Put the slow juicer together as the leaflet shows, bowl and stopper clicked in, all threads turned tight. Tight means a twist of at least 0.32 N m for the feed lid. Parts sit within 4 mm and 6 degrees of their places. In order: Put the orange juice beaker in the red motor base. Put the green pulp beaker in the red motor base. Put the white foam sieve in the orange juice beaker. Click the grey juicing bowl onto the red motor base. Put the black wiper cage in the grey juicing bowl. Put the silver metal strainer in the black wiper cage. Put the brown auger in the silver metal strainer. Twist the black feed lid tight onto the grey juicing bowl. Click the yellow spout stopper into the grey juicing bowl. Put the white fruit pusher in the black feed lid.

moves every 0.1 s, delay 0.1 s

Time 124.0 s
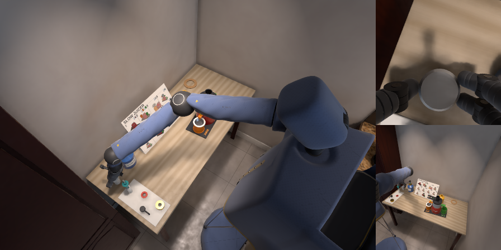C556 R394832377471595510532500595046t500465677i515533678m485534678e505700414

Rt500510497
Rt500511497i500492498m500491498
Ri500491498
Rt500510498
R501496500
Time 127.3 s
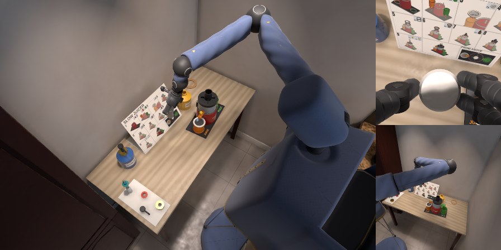C556 R485755455473595514547500588042t500467676i515531677m485533677e592647498

R549494541501503499500
R549495541500503500500e566502509
R549494541500503500500
R549493541500503500500
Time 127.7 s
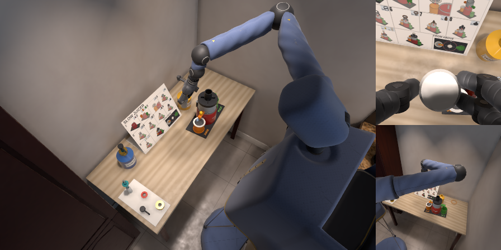C556 R506753473473595515551500586042t500467676i515531677m485533677e619647503

R548494541500503499500
R548495541500503499500e564507497
R548494540e563506494
R547494539501502499500e559507492
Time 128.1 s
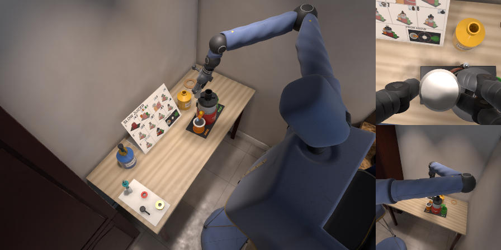C556 R526752491474595516554501584042t500467676i515531677m485533677e647650503

R540495533e549505491
R530497525
R517503515500501500500
R508510506
